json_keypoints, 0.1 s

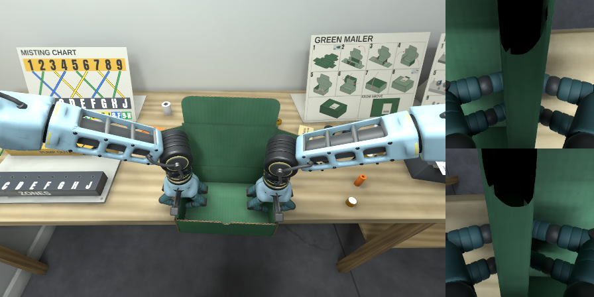R 411 -128 1, 0 -4 -100, 3 100 -4, 4, tips 19 -10 108, 19 11 108, -19 10 107, -19 -10 108. L 423 105 3, 0 3 -100, 4 100 3, 5, tips 19 10 107, 19 -11 107, -19 -11 108, -19 10 108. Base. Head 0 48. Camera 133 0 560, 66 0 -75, 0 -100 0
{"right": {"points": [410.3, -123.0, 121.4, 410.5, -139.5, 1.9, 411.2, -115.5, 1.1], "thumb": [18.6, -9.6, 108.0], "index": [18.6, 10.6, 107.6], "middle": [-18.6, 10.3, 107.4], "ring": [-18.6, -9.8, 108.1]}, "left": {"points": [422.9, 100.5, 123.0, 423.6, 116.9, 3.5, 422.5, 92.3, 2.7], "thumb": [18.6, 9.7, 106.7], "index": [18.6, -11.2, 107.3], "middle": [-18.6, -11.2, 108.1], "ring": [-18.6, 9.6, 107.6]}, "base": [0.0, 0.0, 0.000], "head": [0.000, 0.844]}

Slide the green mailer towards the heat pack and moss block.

{"right": {"points": [419.5, -121.6, 125.8, 419.7, -136.5, 6.3, 420.3, -116.5, 5.5], "thumb": [18.6, -5.6, 105.0], "index": [18.6, 5.6, 103.6], "middle": [-18.6, 5.3, 103.4], "ring": [-18.6, -2.9, 103.1]}, "left": {"points": [447.9, 98.2, 126.4, 448.6, 113.7, 7.0, 447.8, 93.7, 6.0], "thumb": [18.6, 7.2, 105.5], "index": [18.6, -5.1, 102.8], "middle": [-18.6, -4.6, 102.9], "ring": [-18.6, 2.6, 102.6]}, "base": [0.0, 0.1, 0.000], "head": [0.001, 0.842]}
